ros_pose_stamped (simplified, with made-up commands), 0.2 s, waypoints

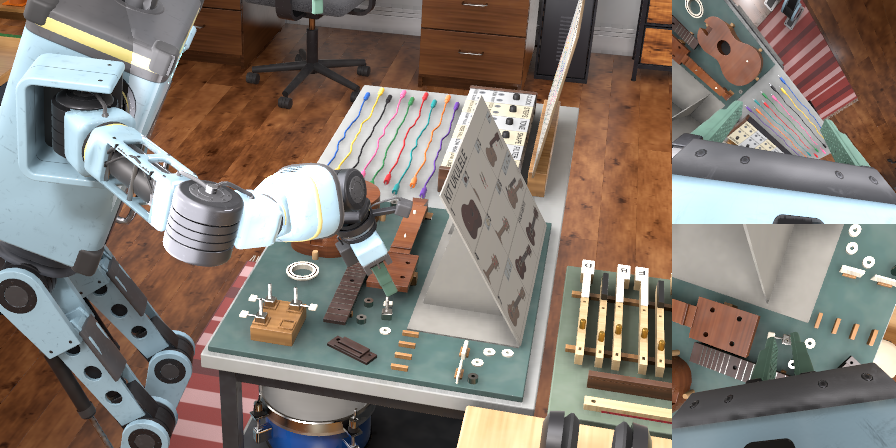R 533 -232 883, 40 13 -91, 31 -95 0, 20. L 366 282 1210, 0 0 -100, -42 91 0, 110. Base. Camera 494 -1782 1878, -3 87 -49, 100 4 1
right_pose: {position: {x: 0.5328, y: -0.2323, z: 0.8827}, orientation: {x: -0.964, y: -0.152, z: -0.213, w: 0.035}}
right_gripper: {position: 0.0202}
left_pose: {position: {x: 0.3658, y: 0.2819, z: 1.2101}, orientation: {x: -0.217, y: 0.976, z: 0.000, w: 0.001}}
left_gripper: {position: 0.1100}
base: {forward: 0.0000, left: 0.0000, turn_left: 0.000}

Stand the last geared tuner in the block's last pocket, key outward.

right_pose: {position: {x: 0.5325, y: -0.2324, z: 0.8787}, orientation: {x: -0.964, y: -0.154, z: -0.213, w: 0.035}}
left_pose: {position: {x: 0.3658, y: 0.2821, z: 1.2102}, orientation: {x: -0.217, y: 0.976, z: 0.000, w: 0.001}}
base: {forward: 0.0000, left: 0.0002, turn_left: 0.000}
